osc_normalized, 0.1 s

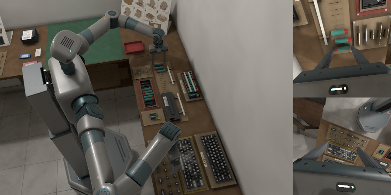R 356 -531 1050, 0 0 -100, 0 100 0, 128. L 657 270 836, 0 0 -100, -98 20 0, 76. Base. Camera 120 -959 2191, 20 57 -80, 93 -37 -4

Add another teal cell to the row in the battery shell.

[0.000, 0.000, 0.000, 0.000, 0.000, 0.000, -1.00, 0.000, -0.001, -0.003, 0.000, 0.000, 0.000, -0.19, 0.000, 0.000, 0.000]
